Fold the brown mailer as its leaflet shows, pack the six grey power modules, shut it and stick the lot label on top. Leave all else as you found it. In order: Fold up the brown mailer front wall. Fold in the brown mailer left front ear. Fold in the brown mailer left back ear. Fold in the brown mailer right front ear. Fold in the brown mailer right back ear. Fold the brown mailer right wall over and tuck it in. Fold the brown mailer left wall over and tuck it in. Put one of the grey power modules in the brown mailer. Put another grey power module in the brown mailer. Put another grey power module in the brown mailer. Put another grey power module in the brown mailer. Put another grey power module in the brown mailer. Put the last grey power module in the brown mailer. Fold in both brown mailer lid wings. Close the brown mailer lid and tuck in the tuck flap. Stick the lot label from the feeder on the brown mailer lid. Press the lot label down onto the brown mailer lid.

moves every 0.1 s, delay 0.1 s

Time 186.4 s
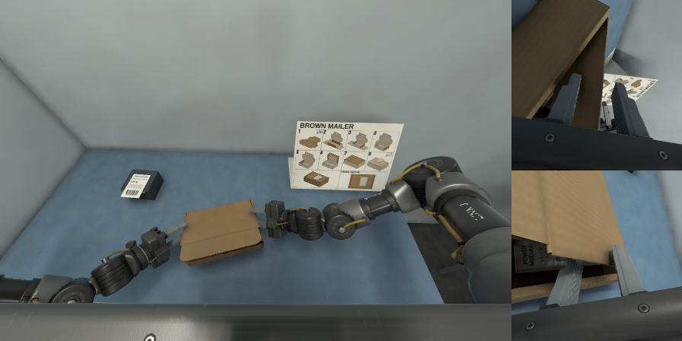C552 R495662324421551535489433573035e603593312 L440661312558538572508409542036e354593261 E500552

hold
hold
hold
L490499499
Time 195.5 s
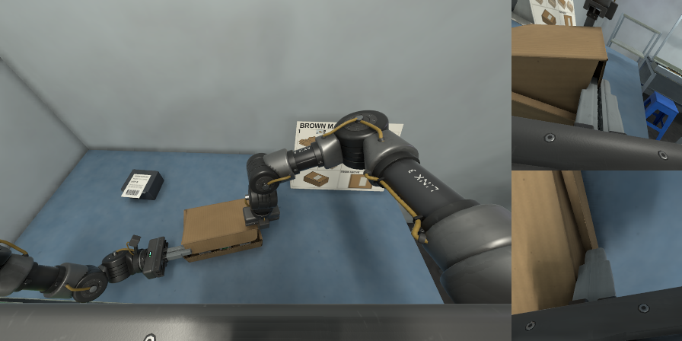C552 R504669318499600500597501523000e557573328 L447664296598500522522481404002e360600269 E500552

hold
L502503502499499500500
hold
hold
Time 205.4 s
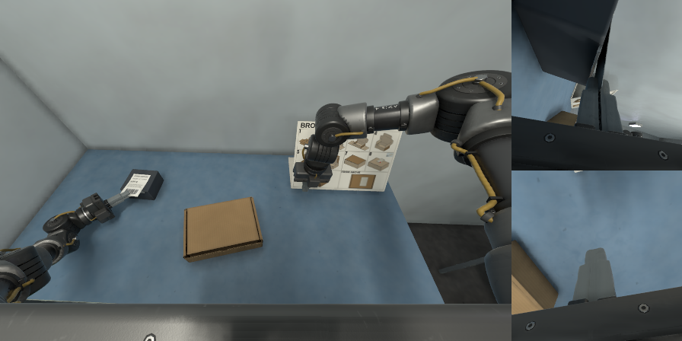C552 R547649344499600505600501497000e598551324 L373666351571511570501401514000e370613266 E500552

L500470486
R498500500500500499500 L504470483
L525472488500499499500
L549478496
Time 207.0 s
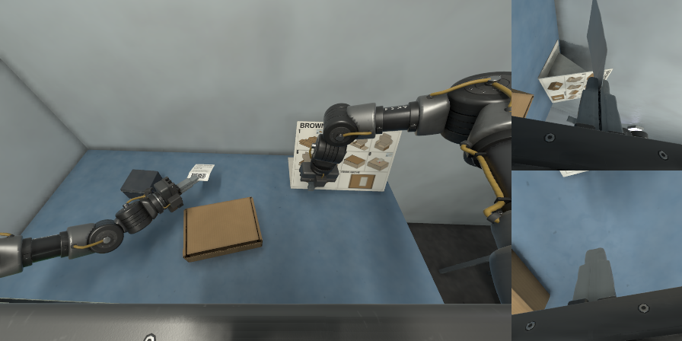C552 R549649345500600505600500498000e600551324 L455637351567510573500401514000e363601272 E500552

L568488505500499500500
L564489505
L542492503
L516497501
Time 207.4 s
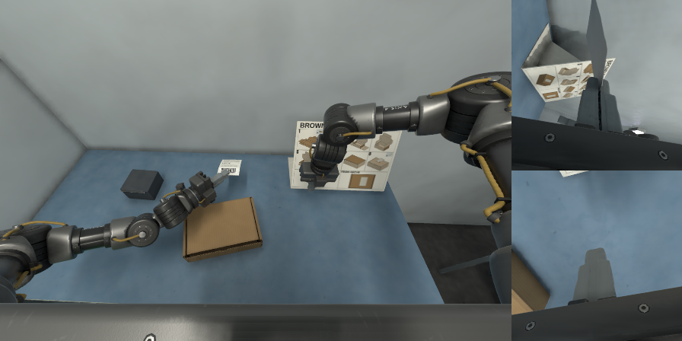C552 R549649345500600505600500498000e600551324 L481633353567510574500401514000e378611281 E500552

hold
hold
hold
hold
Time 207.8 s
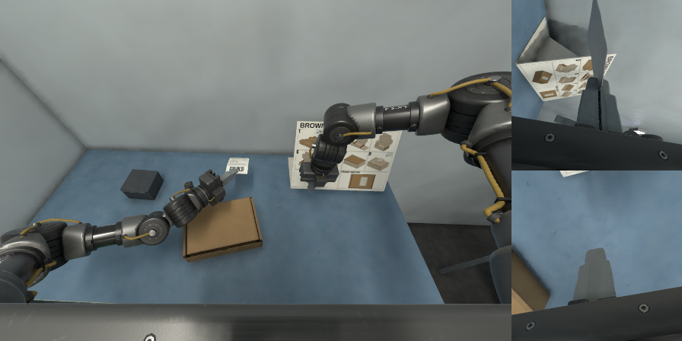C552 R549649345500600505600500498000e600551324 L483633353567511574500401514000e378611282 E500552

B499500500
B492500500
B478500500
B462500501
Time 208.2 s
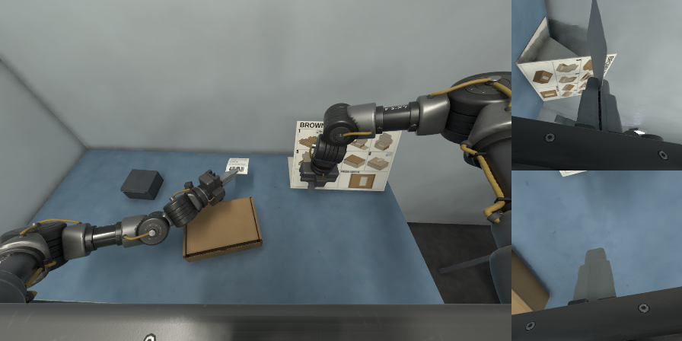C552 R549650344500600504600501498000e600551320 L482633352567511574500401515000e378611278 E500552

B450500502
B444500502
B442500501
B446500501
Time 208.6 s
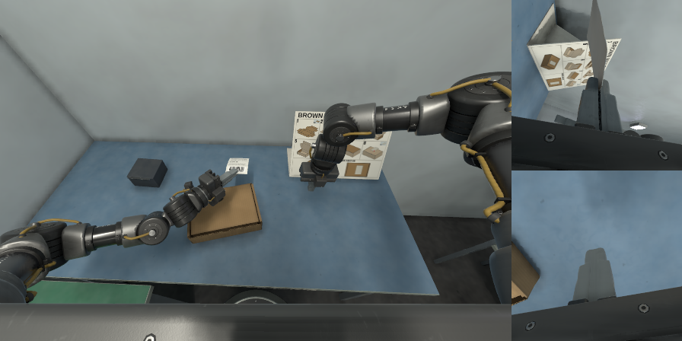C552 R549649345500600505600500498000e600551324 L482633353567510574500401514000e378611282 E500552

B457500501
B470500501
B485500501
B496500509
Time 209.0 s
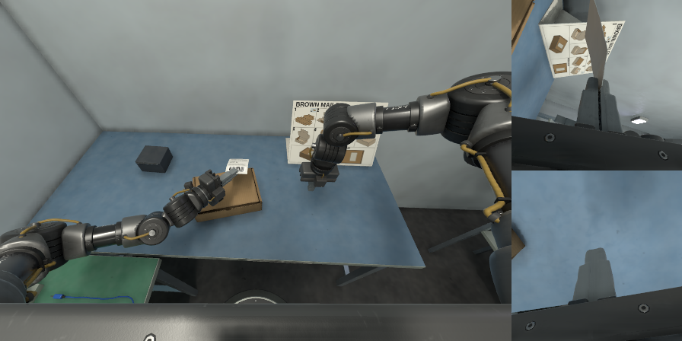C552 R549649345500600505600501498000e600551325 L482632353567510574500401514000e378611282 E500552

B501500525
L499501502 B501500544
R497499500 L497500499 B500500556
L496499497 B500500562
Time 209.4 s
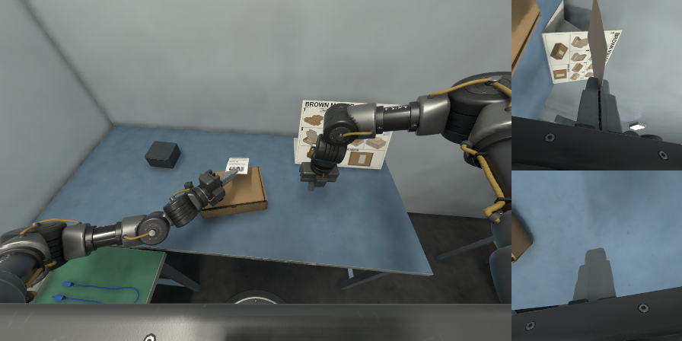C552 R549649344499600505600501498000e597551325 L482633352566511574500401514000e376611278 E500552

B500500558
L500500500500499500500 B500500547
L503500501 B500500530
hold
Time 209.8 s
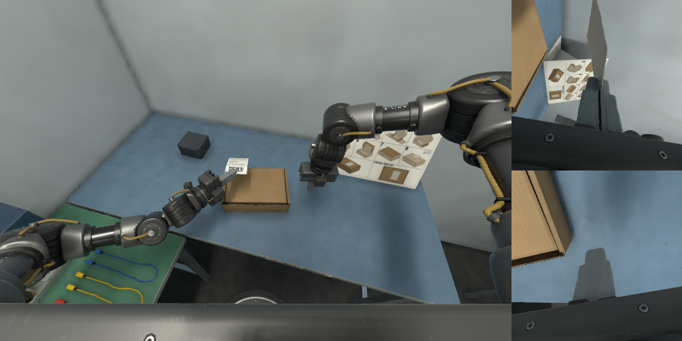C552 R549649345500600505600500498000e599551324 L482633353566511574500401514000e378612280 E500552

R503500499 L503499500
R502500499
hold
hold
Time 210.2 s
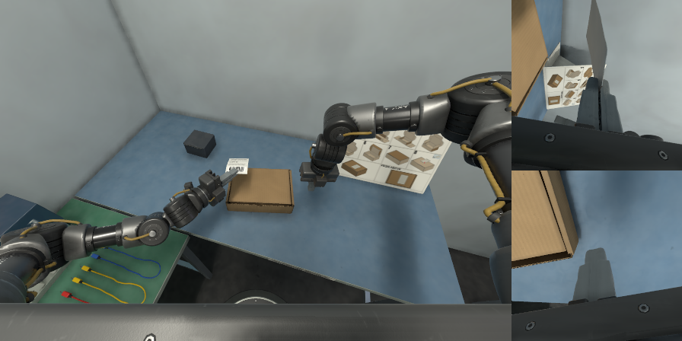C552 R549649345500600505600501498000e600551324 L482633353566511574500401514000e378612282 E500552

hold
R487499522500501500500 L517513499
R475497544 L534526499500501500500
R467496557500502501500 L545534498
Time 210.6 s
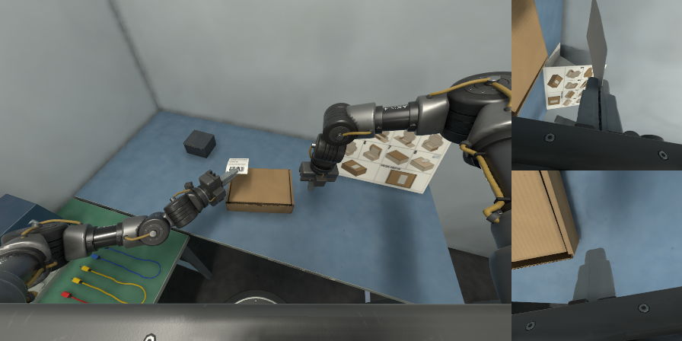C552 R546649350500600505600501497000e593551326 L486636353566511574500401514000e384616283 E500552

R469497554 L543534500500501500500
R480498534 L544534498500502500500
R492498513 L541531497e541518504
L527519497e527510503
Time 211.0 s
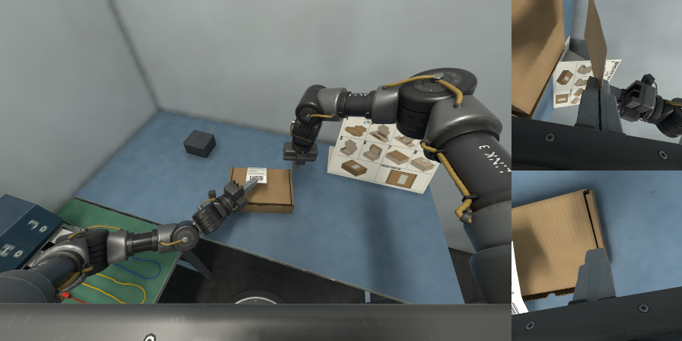C552 R537648367499600504600501495000e580552328 L502648352568510573500401514000e398624282 E500552

R502499500 L512507498500500501500
hold
hold
hold
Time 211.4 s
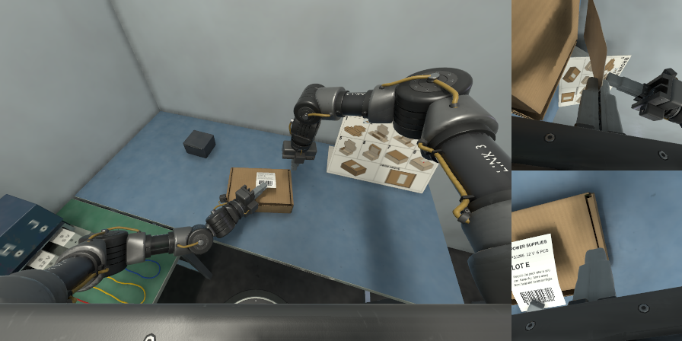C552 R536648368499600505600501495000e579552329 L509653352568511573501401514000e404627283 E500552

hold
hold
R501500499 L501499500
R500500499 L500499500
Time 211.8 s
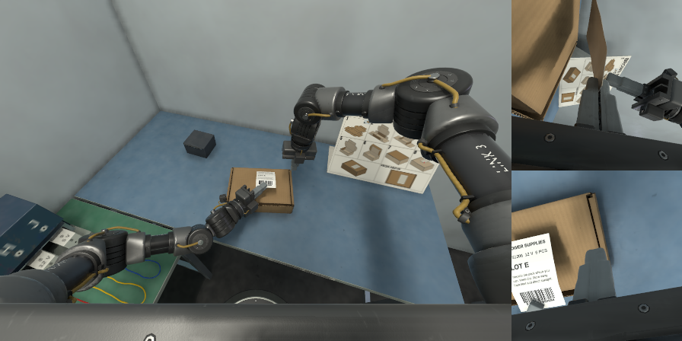C552 R536648368499600505600501495000e579552329 L509653352568511573501401514000e404627283 E500552

hold
hold
hold
hold
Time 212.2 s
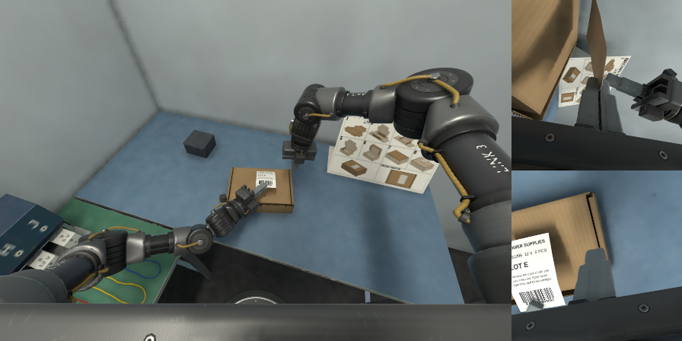C552 R537648367499600505600501495000e580552329 L509653352568511573501401514000e405627283 E500552

R492501499500500504500 L500510499
R484503498499500507500 L499519499
R480504498498500509500 L499521499498500500500
R480504498498499510500 L500515499496500500500
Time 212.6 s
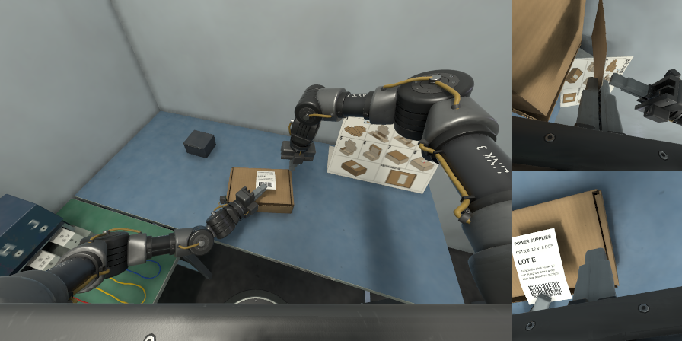C552 R533649367493600504600507495000e580554329 L509657352568511573501401514000e406628282 E500552

R480504498498499510500 L500513498495500500500
R480505498498500509500 L500513497495500501500
R478510499499500506500 L500512497495500501500
R476517500 L500511498495500500500
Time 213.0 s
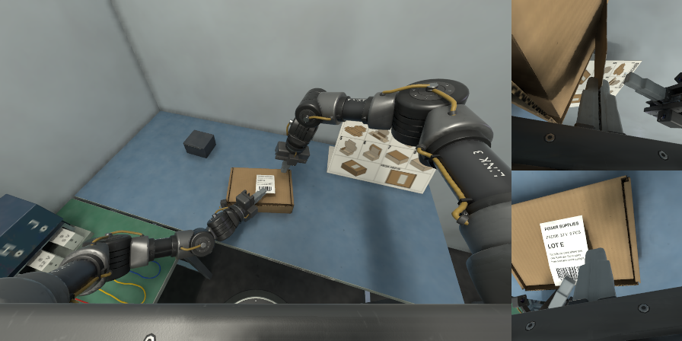C552 R525650366481598501598519496000e581557329 L508662351568515572501402520000e406629281 E500552

R474520501 L500508499
R474521501
R475520501500500500500
R478519500
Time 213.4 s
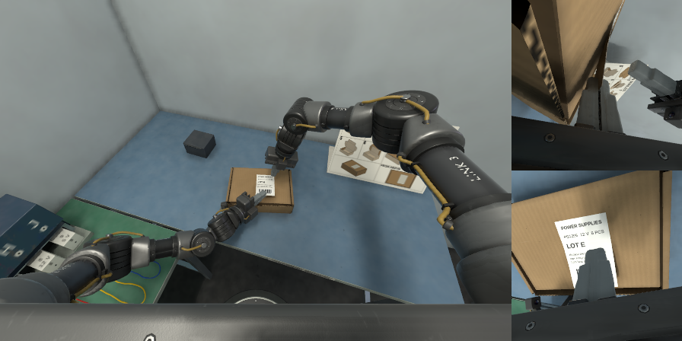C552 R514659367479598501598521496000e569565329 L509666351568518571501403524000e407629281 E500552

R486512500
hold
hold
hold
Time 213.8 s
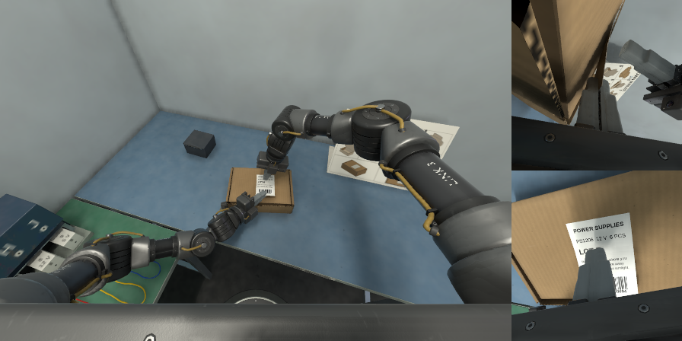C552 R509663367479598501598521496000e565567329 L509666351568518571501403524000e407629281 E500552

R500509500
R500518500
R499521500
R500514501
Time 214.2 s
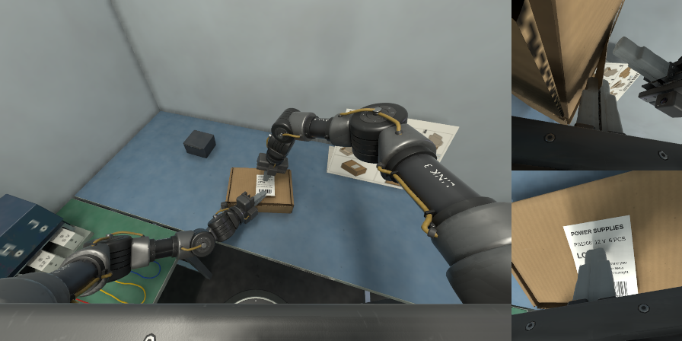C552 R509667367479598501598521496000e563571328 L509666351568518571501403524000e407629281 E500552

R500508500
hold
hold
L500499499500500500514
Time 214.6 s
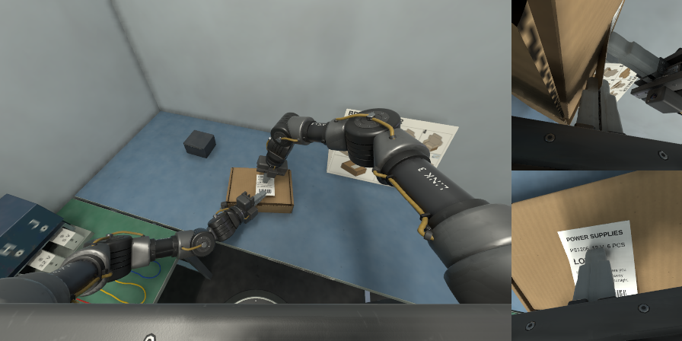C552 R509669367479598501598521496000e562572328 L508666351568518571501403524000e407629281 E500552

L500499499500500500509
hold
hold
hold
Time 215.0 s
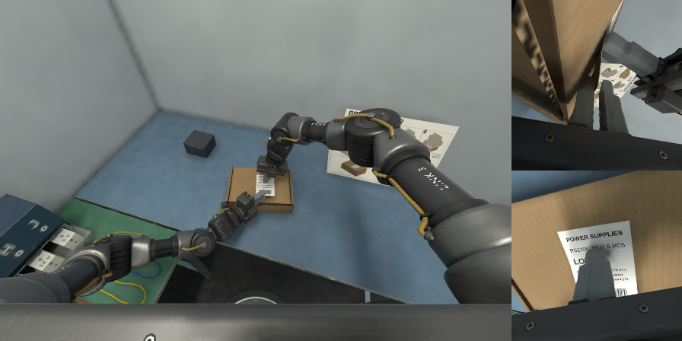C552 R509669367479598501598521496000e562572328 L508665351568519571501403524009e407629281 E500552

hold
L499501499
L499501494
L499500486
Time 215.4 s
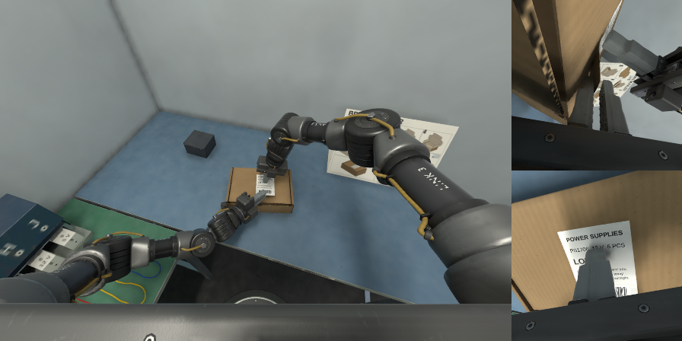C552 R509669367479598501598521496000e563572328 L508665351568518571501403524009e406629281 E500552

L495498478
L490494475
L481489471
L476485467e468494484
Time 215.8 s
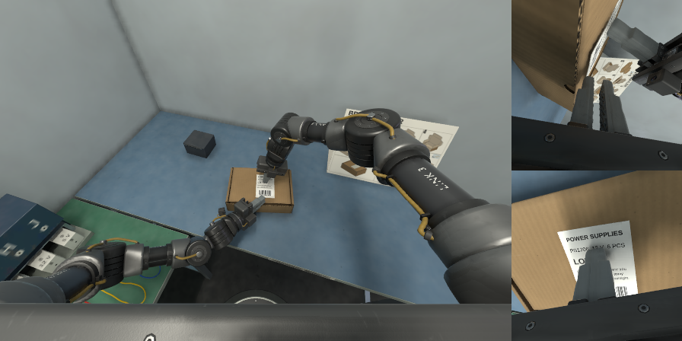C552 R509669367479598501598521496000e562572328 L506664341568519571501403524009e400630275 E500552

L472483465
L474484467
L483490479
L493496492
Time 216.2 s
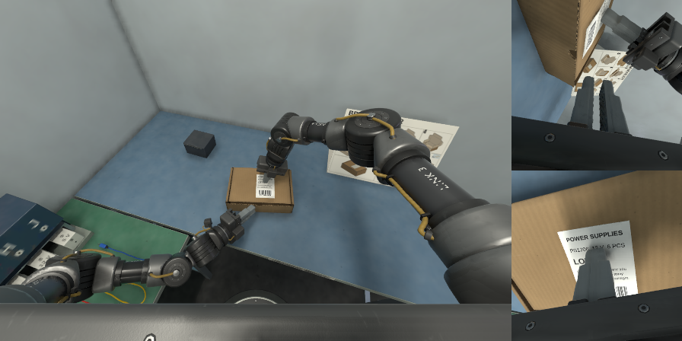C552 R509669367479598501598521496000e563572329 L495657327568519571501403524009e388627268 E500552

hold
hold
hold
hold
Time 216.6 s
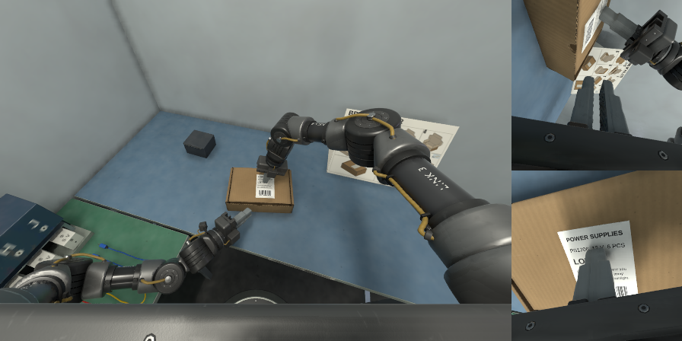C552 R509669367479598501598521496000e563572329 L494656327568518571501403524009e388627268 E500552

L500501502
hold
L500501502
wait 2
R500492499
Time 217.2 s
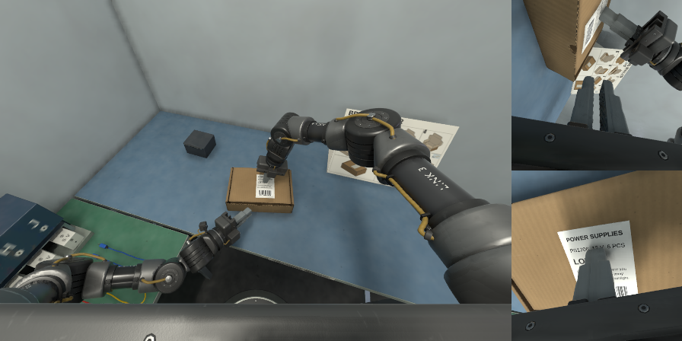C552 R509669367479598501598521496000e563572328 L494657327568518571501403524009e388627268 E500552

R500481502e505483503
R500481513
R501491521
R500505517
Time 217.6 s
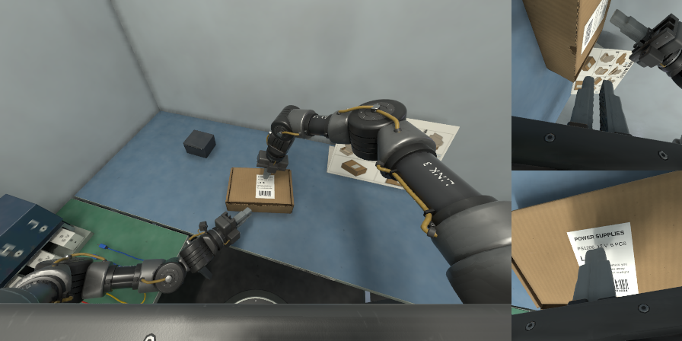C552 R509663371479598501598521496000e560567329 L494657327568518571501403524009e388627267 E500552

R500512509
R501517501
R501516500
R501510500 L501500500
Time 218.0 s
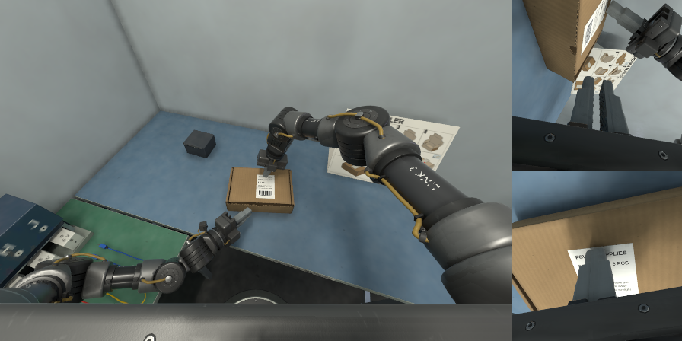C552 R510668373479598501598521496000e556571328 L494657327568518571501403524009e388627267 E500552

R500503500
R500492499
R500482497
R500482485
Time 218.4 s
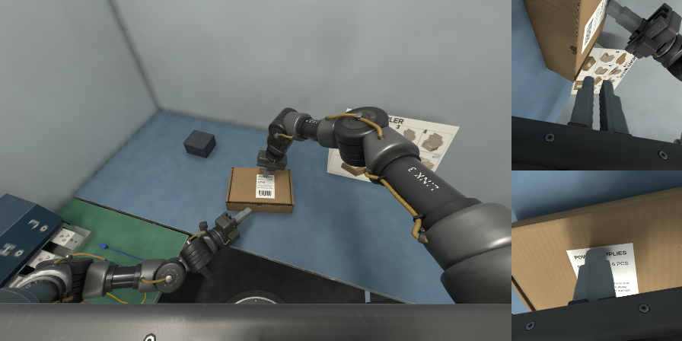C552 R510666373479598501598521496000e558569328 L494657327568518571501403524009e388627267 E500552

R499491470
R499498461
R499501464
R499507477
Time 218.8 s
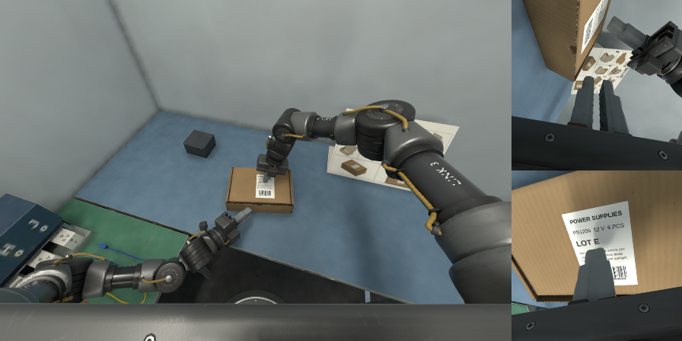C552 R509663360479598502598521496000e569568329 L494657327568518571501403524009e388627268 E500552

R499514491
R499517498
R500516500
R500510500
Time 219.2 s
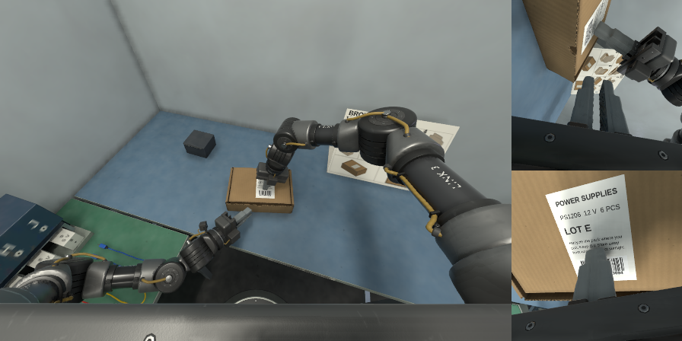C552 R509669358479598501598521496000e569571328 L494657327568518571501403524009e388627267 E500552

R500503500
R500492500
R500481497
R499481485
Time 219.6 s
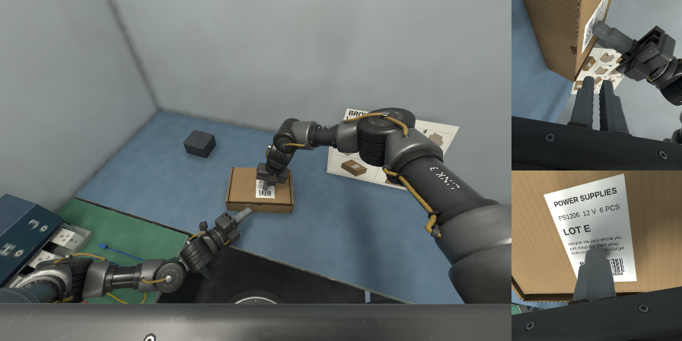C552 R509666357479598501598521496000e570569328 L494657327568519571501403524009e388627267 E500552

R500492472
R500505476e507502499
R500513490
R500517499
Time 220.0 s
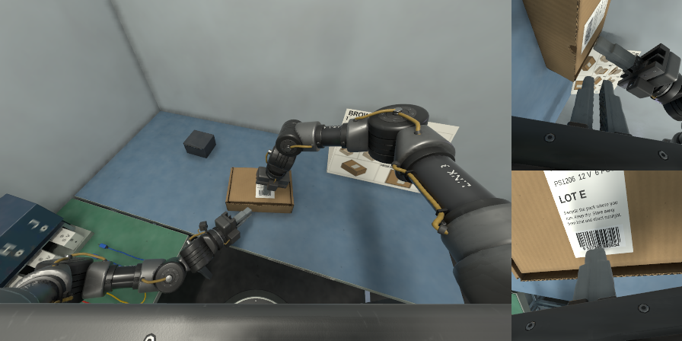C552 R508666350479598501598521496000e573570329 L494657327568518571501403524009e388627268 E500552

R500517501
R499510500
hold
hold
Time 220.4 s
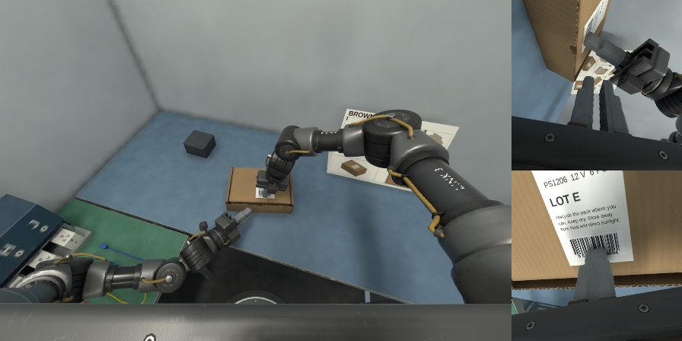C552 R509670350479598502598521496000e572572328 L494657327568518571501403524009e388627268 E500552

hold
R500487499499500500540 L494490495500500500540
R502470498499500500540 L488480488500500500540
R511457496500500500540 L485474484500500500540
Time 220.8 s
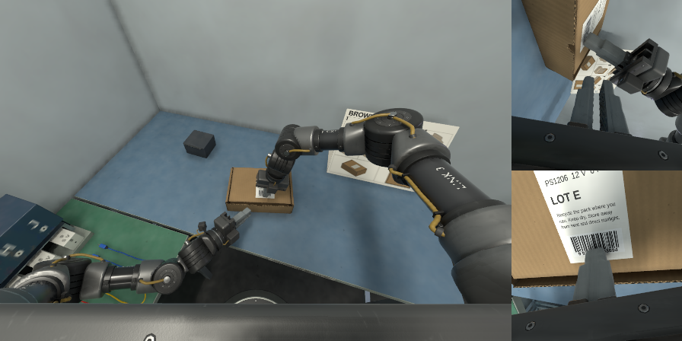C552 R509664349479598501598521496002e574568328 L492653324568519571501403524011e385626266 E500552

R525456490500500499540 L485474483500500500539
R540459485500500499534 L486474484
R550464482 L487474485
R555467480499500499500e554472486 L487474486
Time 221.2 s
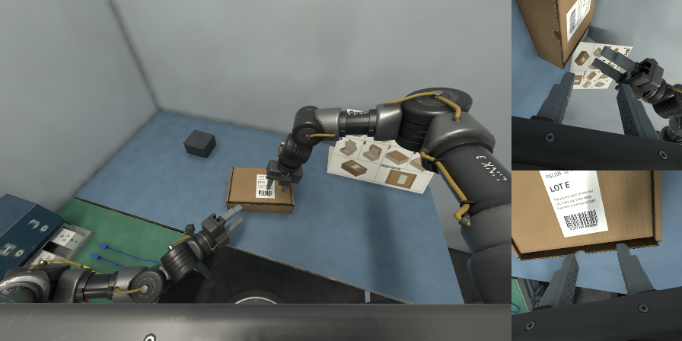C552 R523648345480598502598520496050e591557327 L486643318568519571501403525050e378622262 E500552

R555467479499500498500 L487476486
R556466478 L490485490
R552468480
R535480486499500499500 L500499500
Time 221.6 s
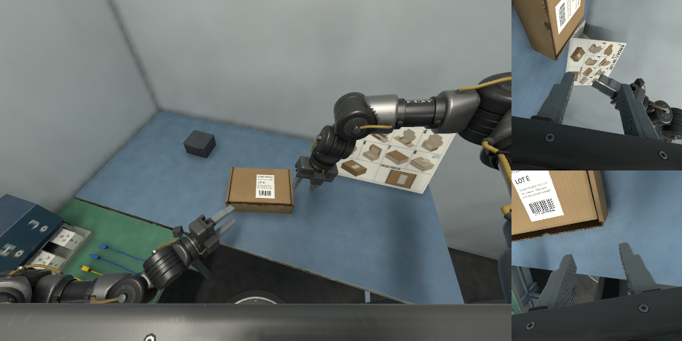C552 R545635336482598502598518495050e612547318 L482637314568519571501403524050e373619259 E500552

R515493495
hold
hold
hold
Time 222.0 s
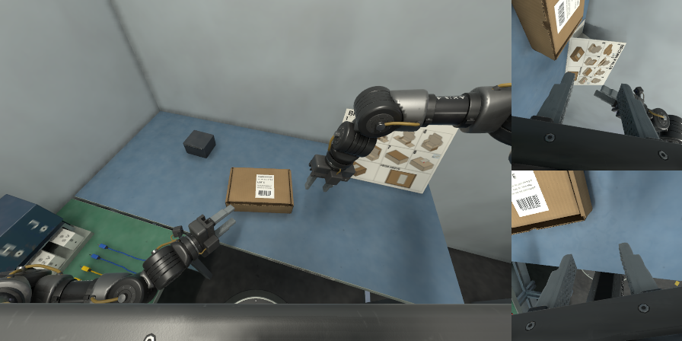C552 R548633335483598501598517495050e615545316 L482636314568519571501403524050e373619259 E500552

hold
hold
L502499498
hold
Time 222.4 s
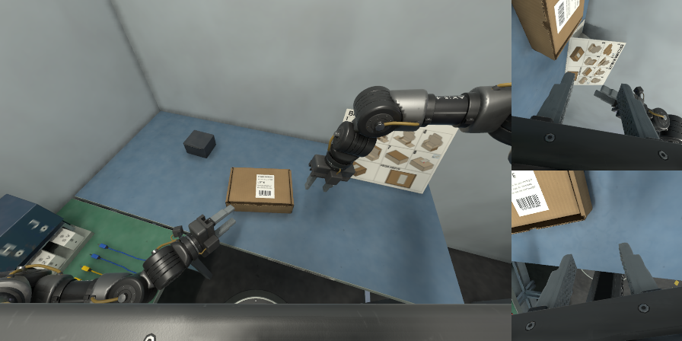C552 R548633335483598501598517495050e614546316 L482636314568519571501403524050e373619259 E500552

hold
hold
L500500499
hold
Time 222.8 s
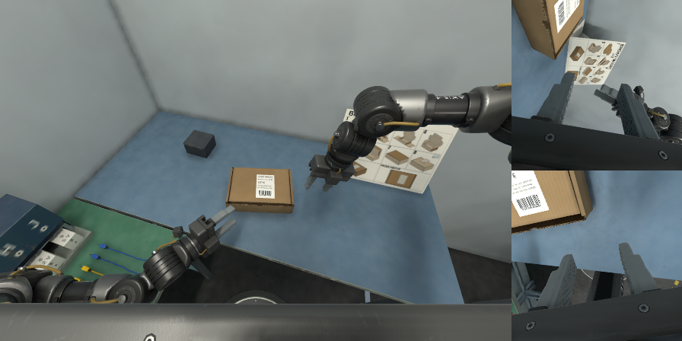C552 R548633335483598501598517495050e615545316 L483636314568519571501403524050e373619259 E500552

hold
hold
hold
hold
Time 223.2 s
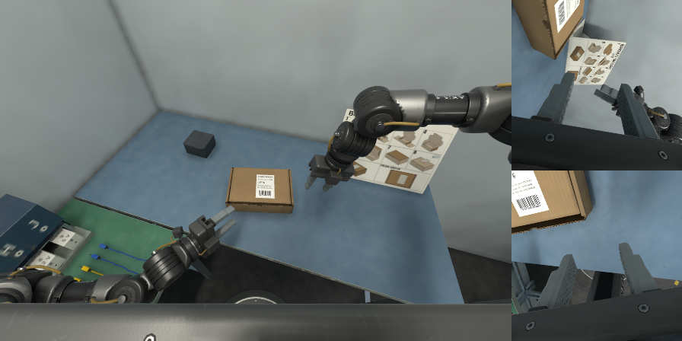C552 R548633335483598501598517495050e615545316 L483636314568519571501403524050e373619259 E500552

hold
hold
hold
hold
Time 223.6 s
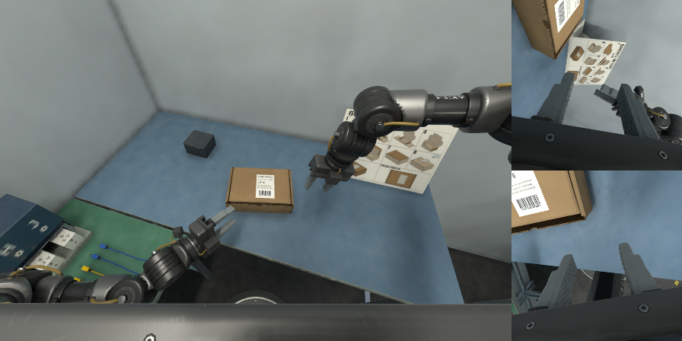C552 R548633335483598501598517495050e615545316 L483636314568519571501403524050e373619259 E500552

done
